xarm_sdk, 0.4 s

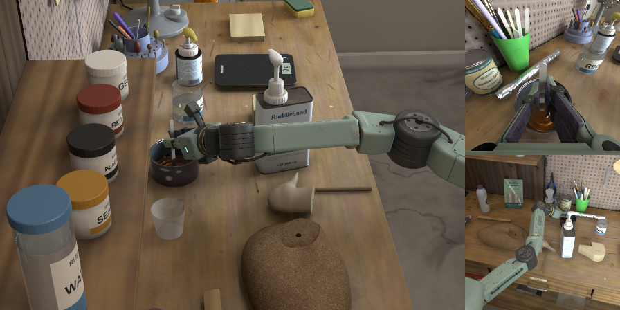R 993 -378 991, 53 -71 -47, -80 -60 1, 8. Base. Camera 952 1031 1980, -5 -80 -59, -100 7 0
arm.set_servo_cartesian([992.7, -378.1, 990.6, 178.8, -61.8, -52.1])
arm.set_gripper_position(57)
base.move(0.0, 0.0, 0.0)

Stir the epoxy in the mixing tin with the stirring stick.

arm.set_servo_cartesian([964.7, -344.0, 1070.2, 178.8, -61.2, -49.4])
arm.set_gripper_position(0)
base.move(0.1, 0.0, 0.0)
